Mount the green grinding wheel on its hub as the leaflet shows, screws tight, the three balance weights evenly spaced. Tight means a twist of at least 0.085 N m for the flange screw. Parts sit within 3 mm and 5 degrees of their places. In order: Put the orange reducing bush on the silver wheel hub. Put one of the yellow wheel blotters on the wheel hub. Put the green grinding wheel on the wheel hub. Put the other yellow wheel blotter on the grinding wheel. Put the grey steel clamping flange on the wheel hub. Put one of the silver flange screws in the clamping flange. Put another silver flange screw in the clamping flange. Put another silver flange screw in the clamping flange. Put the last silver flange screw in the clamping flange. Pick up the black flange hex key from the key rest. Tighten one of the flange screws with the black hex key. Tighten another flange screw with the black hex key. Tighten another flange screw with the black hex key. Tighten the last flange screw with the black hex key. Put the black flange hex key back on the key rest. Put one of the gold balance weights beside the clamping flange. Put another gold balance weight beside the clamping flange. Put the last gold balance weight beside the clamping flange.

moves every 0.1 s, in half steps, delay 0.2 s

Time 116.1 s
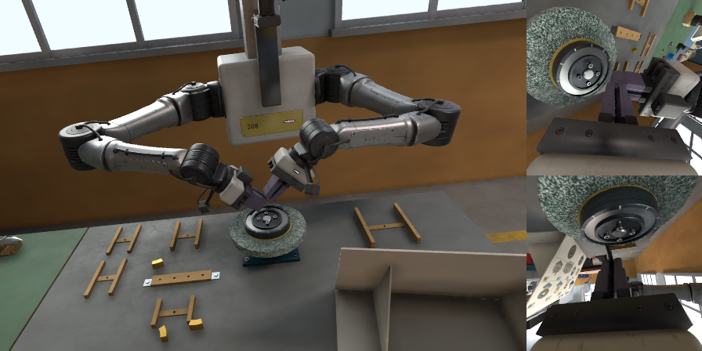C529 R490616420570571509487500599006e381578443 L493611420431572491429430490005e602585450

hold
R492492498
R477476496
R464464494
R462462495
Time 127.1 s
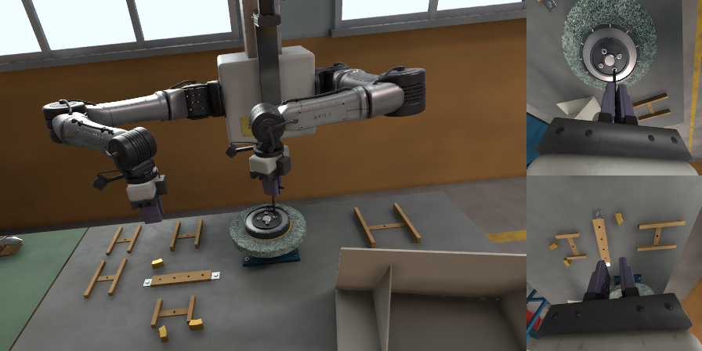C529 R425614411500600500487500599019e363567464 L497611424500600500557500582005e576561441

L501502498
L501504498
L500508500
L500508500
L500508500
L500506500
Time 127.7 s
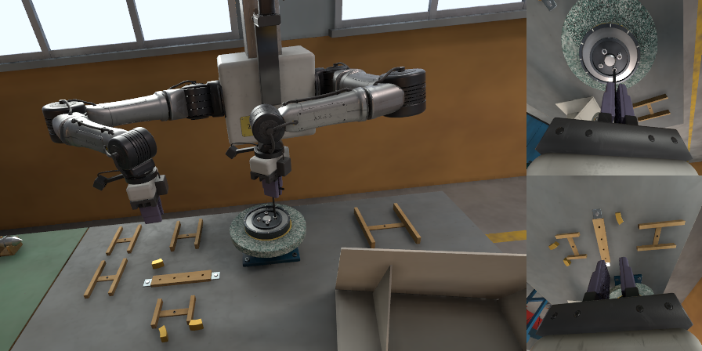C529 R425614411500600500487500599019e363567464 L497612423500600500557500582005e576561441

L500504500500504500500
L500502500500518500500
L500502500501556498500
L500502500501596498500
L498502499500616500500e496508498
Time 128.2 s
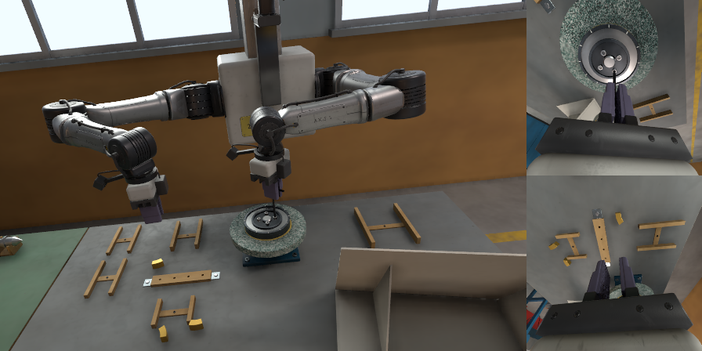C529 R425614411500600500487500599019e363567464 L497613423500600500565500576005e576563441

L498502499500620500500
L500502500500620500500
L500502500500618500500
L500502500500620500500
L500502500500620500500e498506499
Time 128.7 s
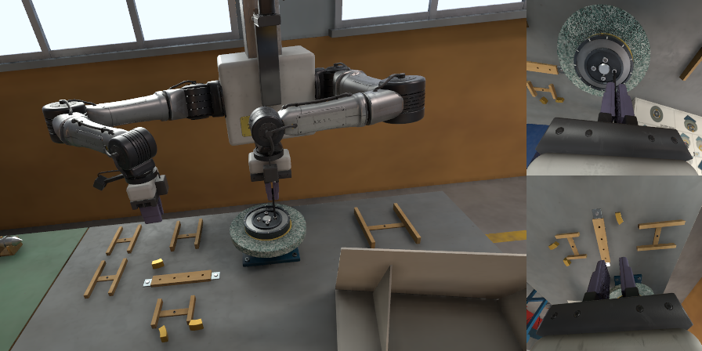C529 R425614411500600500487500599019e363567464 L496613423500600500598499481005e576566441

L500502500500620500500
L499502502500618500500
L499502502500618500500
L499502502500620500500e498506499
L499502502500620500500
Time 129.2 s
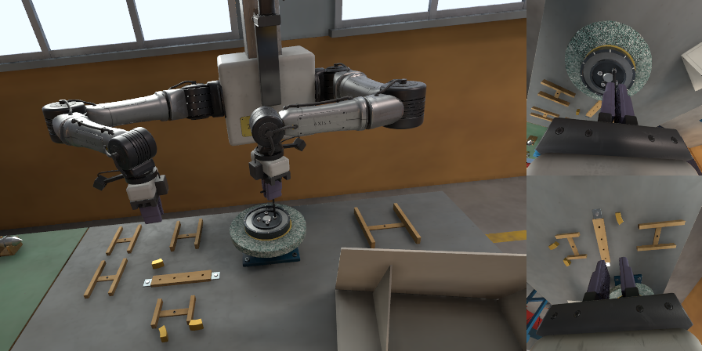C529 R425614411500600500487500599019e363567464 L496614424500600500529500404005e576569440

L499502502500620500500
L502502501500620500500
L502502501500620500500e500504500
L502502501500618500500
L502502501500618500500
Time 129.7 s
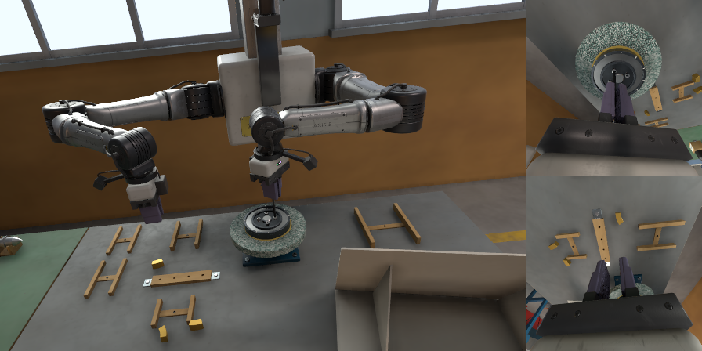C529 R425614411500600500487500599019e363567464 L496614424500600500427500431005e577571440

L502502501500620500500
L500502500500620500500e498506499
L501502498500620500500
L501502498500620500500
L501502498500620500500
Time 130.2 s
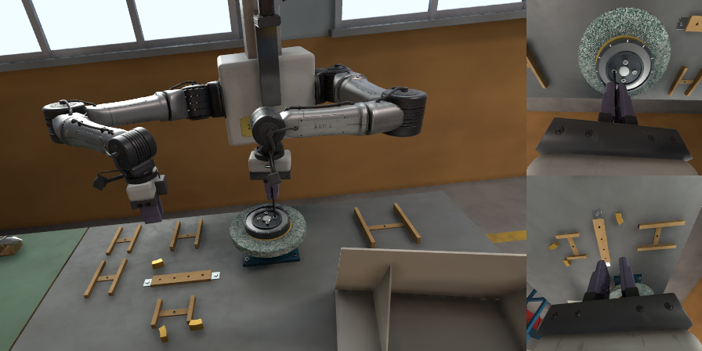C529 R425614411500600500487500599019e363567464 L497614424500600500402500522005e577572440

L501502498500612500500e500502500
L500502500500570500500
L500502500500526500500
hold
hold
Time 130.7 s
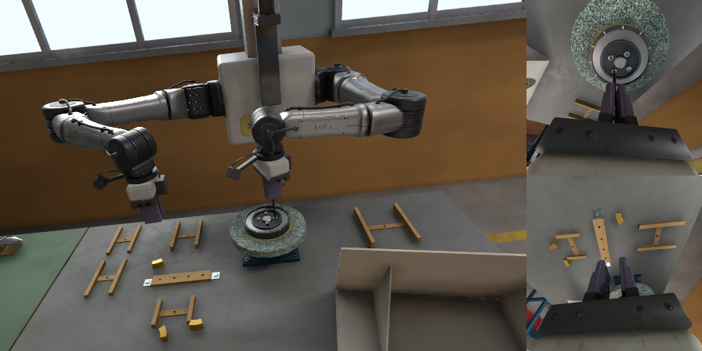C529 R425614411500600500487500599019e363567464 L497614424500600500462500592005e577573440

L500492500500490500500
L500486500500474500500
L500486500500436500500
L500494500500402500500
L499498502500386500500e504486502
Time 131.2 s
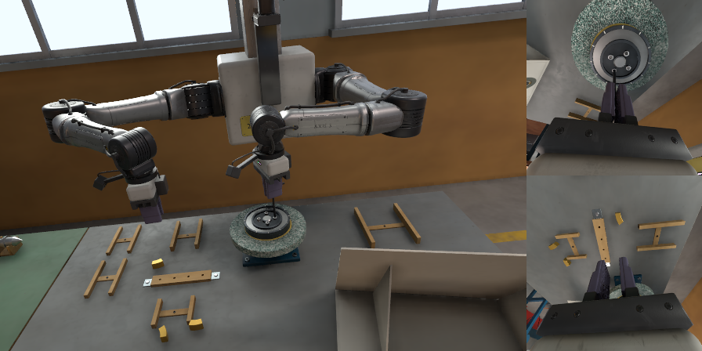C529 R425614411500600500487500599019e363567464 L497612424500600500456500590005e577572440

L499500502500382500500
L500500500498382499500
L500500500498382499500
L497500501500382500500
L497500501500382500500e502490501
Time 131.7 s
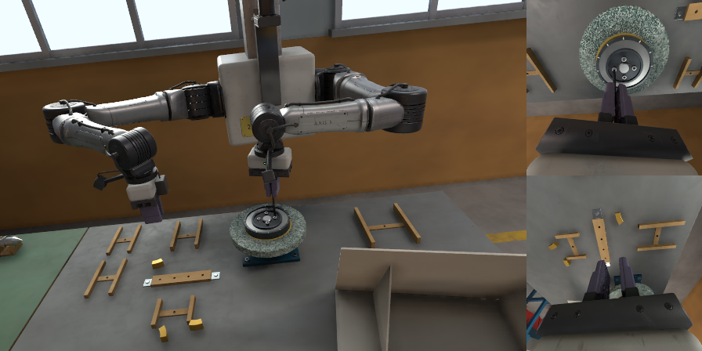C529 R425614411500600500487500599019e363568464 L497612424500600500401500512005e577570440

L498500499500382500500
L498500499500382500500
L498500499500380500500e497488501
L501498498500382500500
L501498498500382500500
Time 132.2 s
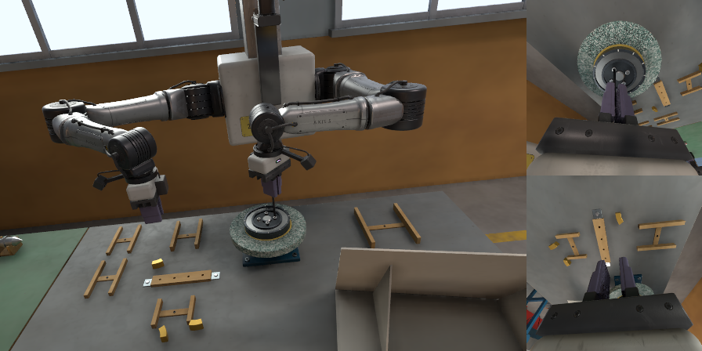C529 R425614411500600500487500599019e363567464 L496612424500600500443500418005e576568440

L501500498500382500500e497488501
L498500499498382499500
L500500500498380499500
L500500500500382500500e499486502
L503500499499382502500
